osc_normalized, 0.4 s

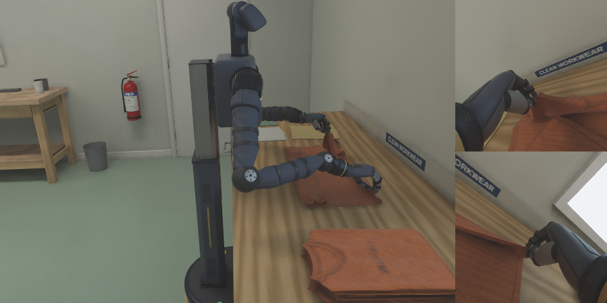R 523 -282 865, 49 1 -87, 87 0 49, 0, tips 16 44 122, 21 58 125, 4 56 124, -12 53 122, -28 55 109. L 465 215 934, 55 2 -83, -79 -31 -53, 0, tips 15 -44 122, 22 -57 125, 4 -52 124, -12 -51 122, -28 -53 109. Base. Camera 34 -1550 1490, -3 94 -34, 100 2 -4

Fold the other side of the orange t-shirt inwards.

[-0.095, 0.004, -0.068, 0.001, -0.134, 0.002, 1.00, 0.000, 0.000, 0.000, 0.000, 0.000, 0.000, 0.000, 0.000, 0.000, 0.000, 0.000, 0.000, 0.000, 0.000, 0.000, -0.277, -0.007, -0.254, -0.002, -0.091, -0.002, 1.00, 0.000, 0.000, 0.000, 0.000, 0.000, 0.000, 0.000, 0.000, 0.000, 0.000, 0.000, 0.000, 0.000, 0.000, 0.000, 0.000, 0.000, 0.000]
